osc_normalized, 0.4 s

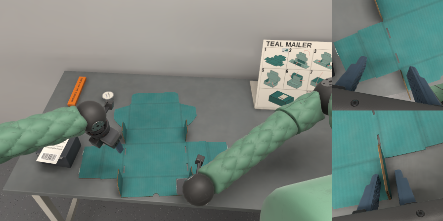R 537 18 30, 55 -10 -83, -17 -98 0, 26. L 680 271 144, 22 -14 -97, -68 -73 -4, 70. Base. Camera 69 196 933, 67 -13 -73, -21 -98 -1

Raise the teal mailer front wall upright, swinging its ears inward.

[-0.003, -0.004, -0.003, 0.005, -0.009, 0.002, 0.75, 0.000, 0.000, 0.000, 0.000, 0.000, 0.000, -0.27, 0.000, 0.000, 0.000]
